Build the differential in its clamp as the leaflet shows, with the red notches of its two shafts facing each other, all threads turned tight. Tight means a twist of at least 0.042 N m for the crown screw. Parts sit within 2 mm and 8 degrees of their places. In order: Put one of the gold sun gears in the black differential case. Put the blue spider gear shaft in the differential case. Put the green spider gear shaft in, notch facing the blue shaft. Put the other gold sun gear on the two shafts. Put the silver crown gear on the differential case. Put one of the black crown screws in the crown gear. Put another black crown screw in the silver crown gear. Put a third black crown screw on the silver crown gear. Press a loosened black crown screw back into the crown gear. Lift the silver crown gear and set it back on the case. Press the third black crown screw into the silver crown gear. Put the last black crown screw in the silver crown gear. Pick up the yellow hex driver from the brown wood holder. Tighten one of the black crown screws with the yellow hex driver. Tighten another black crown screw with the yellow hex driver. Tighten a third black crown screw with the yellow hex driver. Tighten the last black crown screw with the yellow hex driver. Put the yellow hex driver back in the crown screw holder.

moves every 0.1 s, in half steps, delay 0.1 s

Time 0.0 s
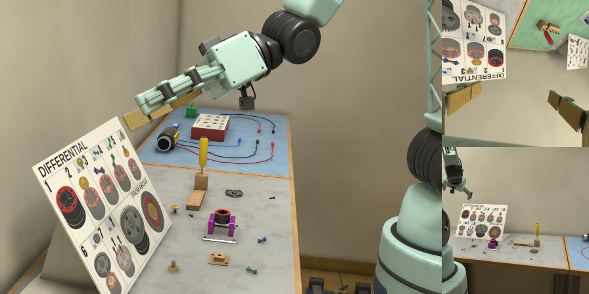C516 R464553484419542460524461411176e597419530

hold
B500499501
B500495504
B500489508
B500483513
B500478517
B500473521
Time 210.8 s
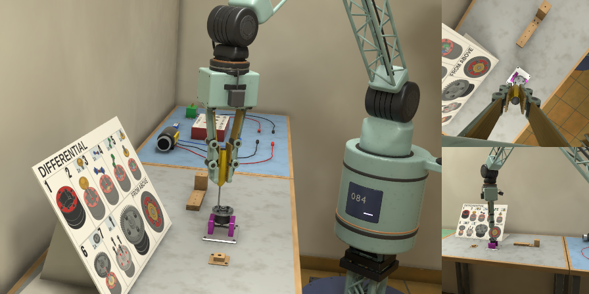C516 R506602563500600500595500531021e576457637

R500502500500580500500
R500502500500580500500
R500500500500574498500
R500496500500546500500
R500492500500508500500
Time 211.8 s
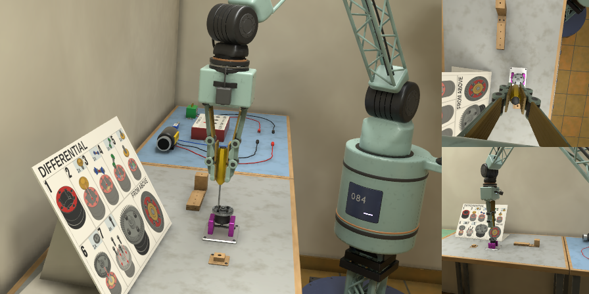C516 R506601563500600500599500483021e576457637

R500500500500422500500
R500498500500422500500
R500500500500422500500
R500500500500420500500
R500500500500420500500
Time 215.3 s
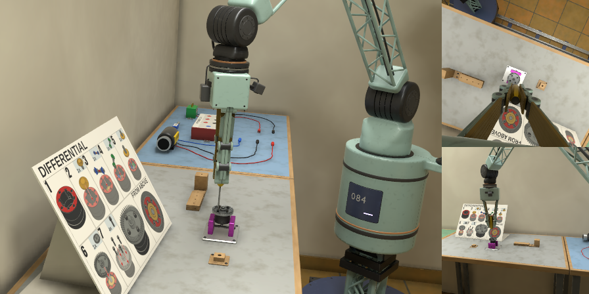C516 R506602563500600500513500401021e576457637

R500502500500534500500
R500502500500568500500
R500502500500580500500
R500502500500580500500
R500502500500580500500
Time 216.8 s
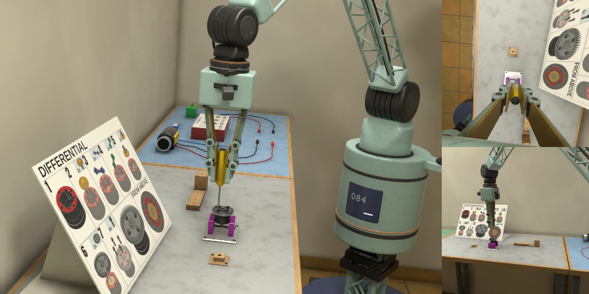C516 R506602563500600500403500523021e576457637

R500502500500578500500
R500502502500580500500
R500502502500580500500
R500502500500578500500
R500502500502578500500
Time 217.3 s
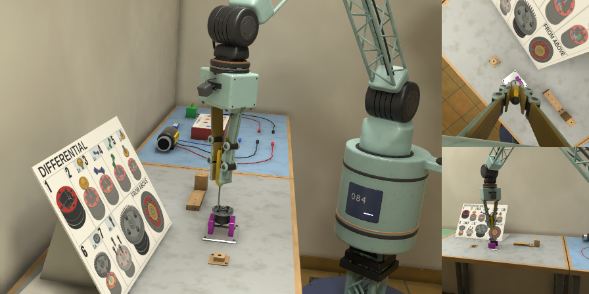C516 R506602563500600500439500580021e576457637

R500502500502580498500
R500502502500580500500
R500502502500578500500
R500502500500578500500
R500502500502580498500
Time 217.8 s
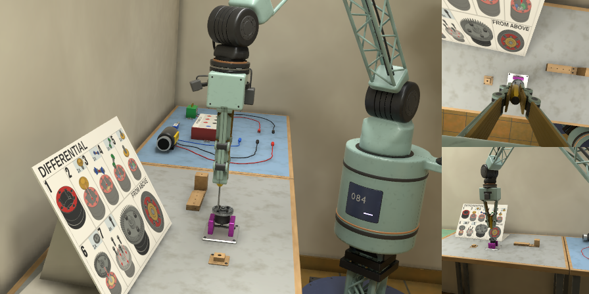C516 R506602563500600500511500599021e576457637

R500502500500580500500
R502502500500578500500
R500502500500578500500
R500502500500580498500
R500502500500580498500
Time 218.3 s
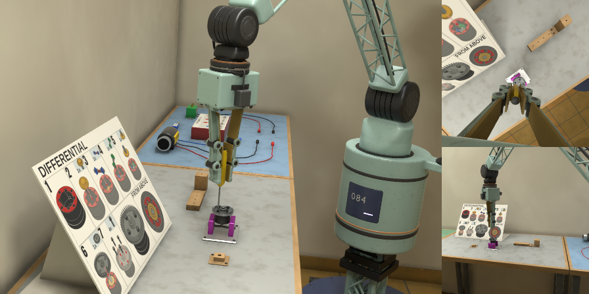C516 R506602563500600500581500558021e576457637

R500502500500580500500
R500502500500578500500
R500502500500578500500
R500502500500580498500
R500500500500574500500
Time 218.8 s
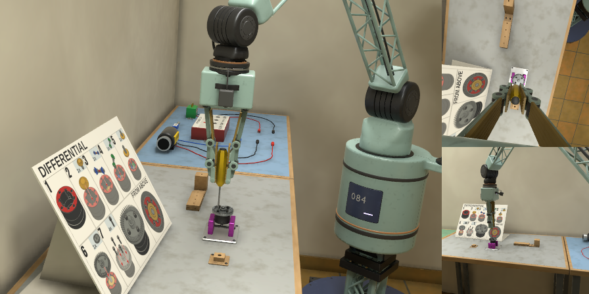C516 R506602563500600500600500494021e576457637

R500496500500544500500
R500492500500510500500
R500492500500468498500
R500496500500434500500
R500500500500422500500
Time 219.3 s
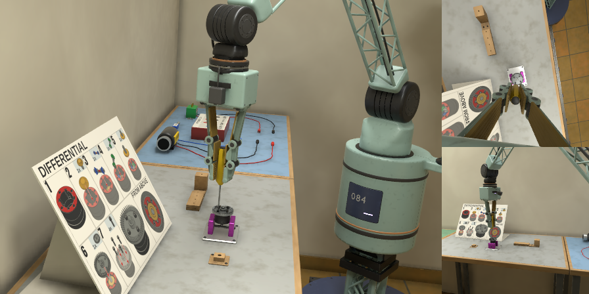C516 R506601563501600500592499462021e576457637

R500500500500422500500
R500500500500422500500
R500500500500422500500
R500498500500422500500
R500498500500420500500
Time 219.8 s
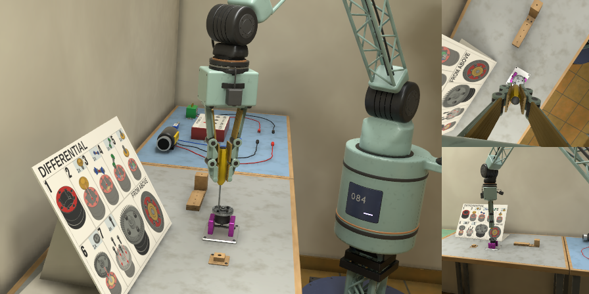C516 R506601563500600500593499536021e576457637

R500500498500420500500
R500500498500422500500
R500500500500422500500
R500500500500420500500
R500500500500420500500
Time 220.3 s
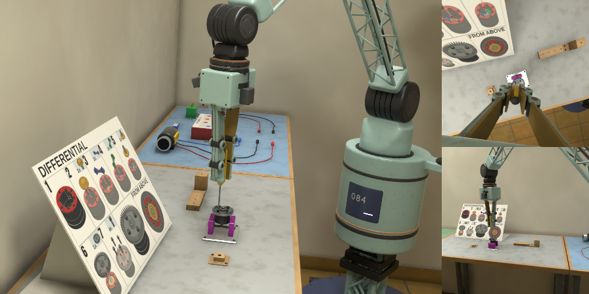C516 R506601563500600501550499587021e576457637

R500500500500420500500
R500498500500422500500
R500500500500422500500
R500500500500420500500
R500500500500420500500
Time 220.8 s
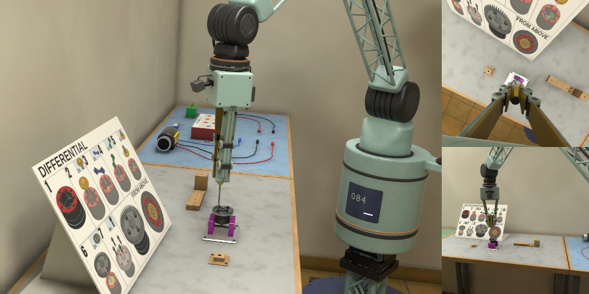C516 R506601563500600500469500595021e576457637

R500500500500422500500
R500500500500422500500
R500500500500420500500
R500498502500420500500
R500500500500420500500
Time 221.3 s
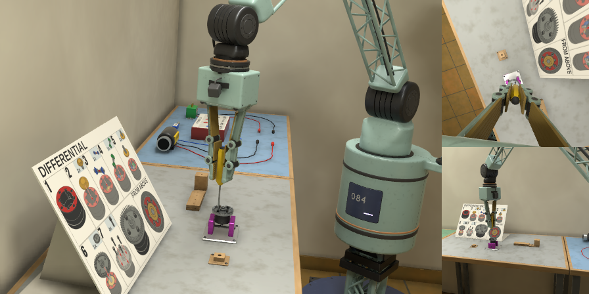C516 R506601563500600500412500547021e576457637

R500500500500422500500
R500500500500422500500
R500498500500420500500
R500500500500420500500
R500500500500422500500
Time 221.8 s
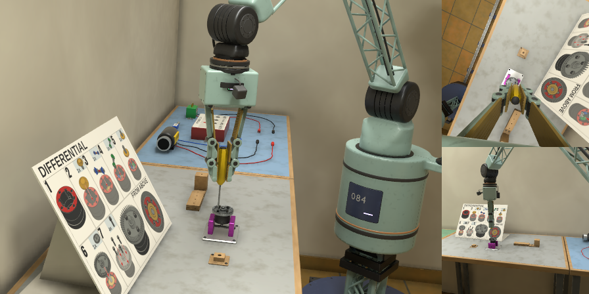C516 R506601563500600500404500473021e576457637

R500500500500422500500
R500500500500420500500
R500500500500420500500
R500500500500422500500
R500498500500422500500
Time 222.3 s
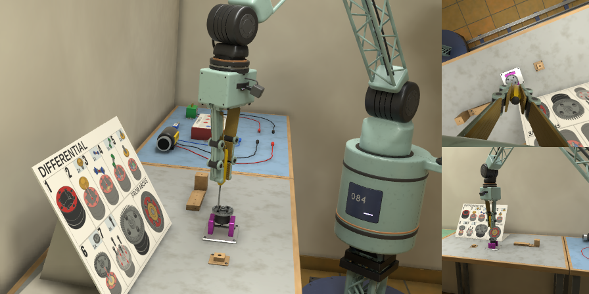C516 R506601563500600500449500414021e576457637

R500500500500420500500
R500500500500426500500
R500504500498454500500
R500508500
hold
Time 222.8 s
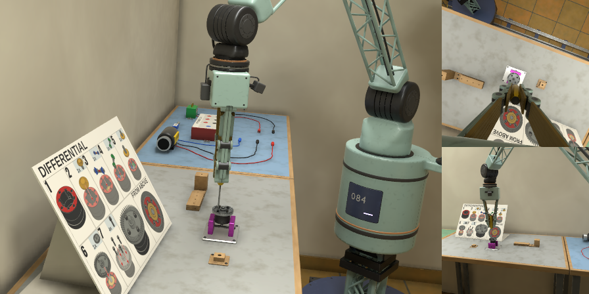C516 R506601563500600500512500401021e576457637

hold
hold
R500502500500534500500
R500502500500568500500
R500502500500578500500
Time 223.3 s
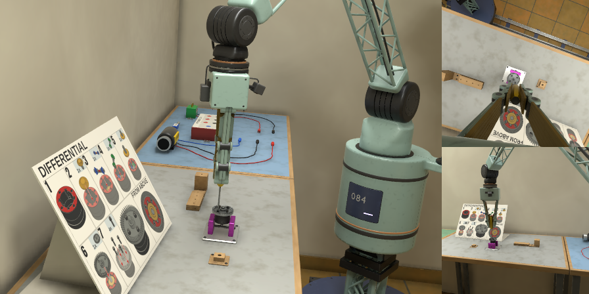C516 R506602563500600499502499400021e576457637

R500502500500580500500
R500502500500580500500
R500502500500578500500
R500502500500578500500
R500502500500580500500
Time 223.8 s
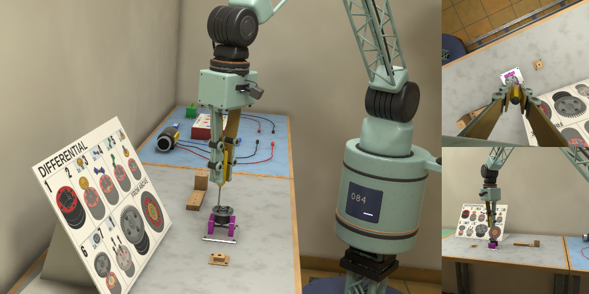C516 R506602563500600499439499421021e576457637

R500502500500580500500
R500502500500580500500
R500502500500578498500
R500502500500578498500
R500502500500580500500
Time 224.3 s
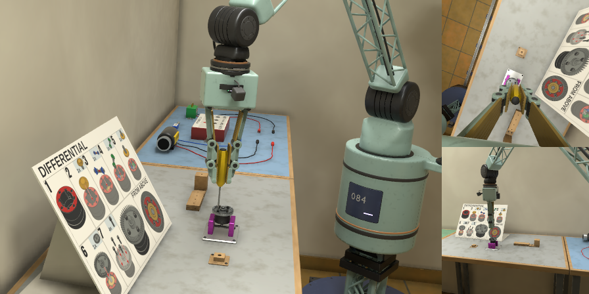C516 R506602563500600500400500493021e576457637

R500502500500580500500
R500502500500578500500
R500502500500578498500
R500502500500580500500
R500502500500580500500
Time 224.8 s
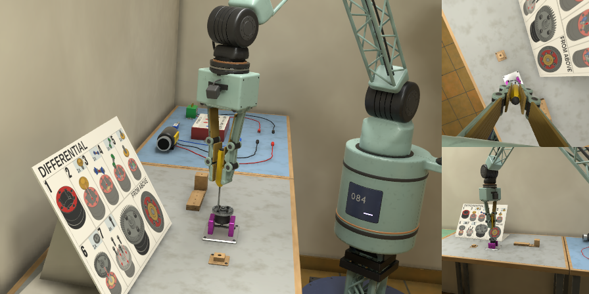C516 R506602563500600500418500557021e576457637

R500502500500580500500
R500502500500578498500
R500502500500578500500
R500502500500580500500
R500502500500580500500
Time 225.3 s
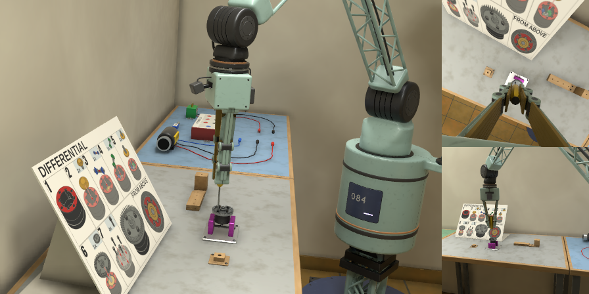C516 R506602563500600500488500599021e576457637

R500502500500580498500
R500502500500580500500
R500502500500578500500
R500502500500578500500
R500502500498580498500
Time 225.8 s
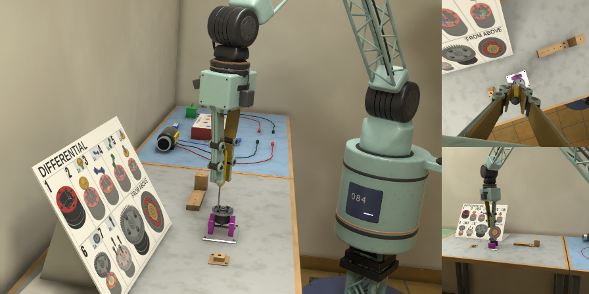C516 R506602563500600500554500584021e576457637

R500502502498580500500
R500502500500578500500
R500502500500578500500
R500502500500580500500
R500502500500580500500
